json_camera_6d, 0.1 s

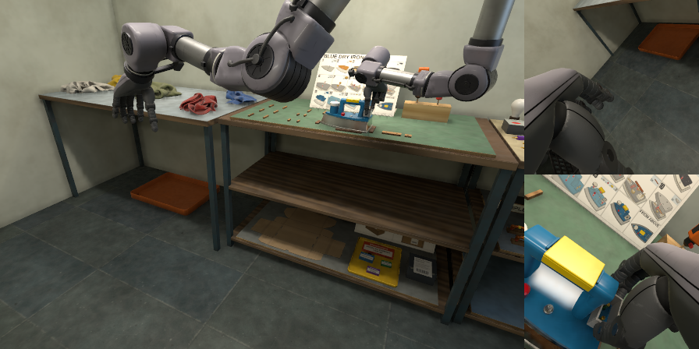R 427 -261 1175, -1 90 43, 48 -37 79, 36, tips 15 22 124, 23 73 125, 5 73 125, -12 43 56, -28 40 51. L -310 -138 772, -1 90 43, 68 32 -66, 96, tips 15 12 123, 26 -105 124, 5 -106 125, -16 -106 122, -40 -102 103. Base. Camera 1141, 1 -90 -43
{"right": {"position": [0.427, -0.261, 1.175], "rotation": [-0.876, -0.216, 0.431, 0.482, -0.371, 0.794], "gripper": 0.036, "thumb": [0.015, 0.022, 0.124], "index": [0.023, 0.073, 0.125], "middle": [0.005, 0.073, 0.125], "ring": [-0.012, 0.043, 0.056], "little": [-0.028, 0.040, 0.051]}, "left": {"position": [-0.310, -0.138, 0.772], "rotation": [0.736, -0.287, 0.613, 0.677, 0.322, -0.662], "gripper": 0.096, "thumb": [0.015, 0.012, 0.123], "index": [0.026, -0.105, 0.124], "middle": [0.005, -0.106, 0.125], "ring": [-0.016, -0.106, 0.122], "little": [-0.040, -0.102, 0.103]}, "base": [0.000, 0.000, 0.000]}

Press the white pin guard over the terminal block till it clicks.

{"right": {"position": [0.427, -0.260, 1.175], "rotation": [-0.878, -0.215, 0.427, 0.478, -0.372, 0.796], "gripper": 0.021, "thumb": [0.020, 0.064, 0.107], "index": [0.021, 0.050, 0.118], "middle": [0.005, 0.053, 0.118], "ring": [-0.012, 0.042, 0.056], "little": [-0.027, 0.040, 0.051]}, "left": {"position": [-0.311, -0.138, 0.772], "rotation": [0.736, -0.287, 0.612, 0.676, 0.322, -0.662], "gripper": 0.096, "thumb": [0.015, 0.012, 0.123], "index": [0.026, -0.105, 0.124], "middle": [0.005, -0.106, 0.125], "ring": [-0.016, -0.106, 0.122], "little": [-0.040, -0.102, 0.103]}, "base": [0.000, 0.000, 0.000]}
